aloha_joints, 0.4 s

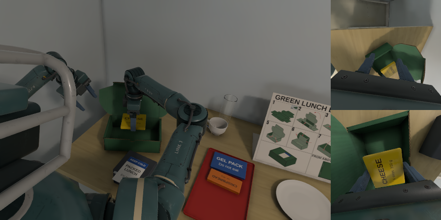R joints 98 25 -97 68 -82 89 -49, 575 -157 110, 1 0 -100, -100 -2 -1, 90. L joints 75 14 -48 80 -117 97 -76, 577 27 189, 30 -33 -90, 72 -54 44, 60. Torso joints 375. Base. Camera -162 -225 719, 80 -6 -59, -1 -100 9
[1.313, 0.241, -0.834, 1.401, -2.048, 1.699, -1.319, 0.54, 1.714, 0.439, -1.701, 1.179, -1.432, 1.550, -0.862, 0.82, 0.375, 0.000, 0.000, 0.000]

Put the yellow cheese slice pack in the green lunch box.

[1.314, 0.240, -0.835, 1.399, -2.048, 1.699, -1.320, 0.54, 1.694, 0.443, -1.708, 1.187, -1.443, 1.529, -0.849, 0.78, 0.375, 0.000, 0.000, 0.000]
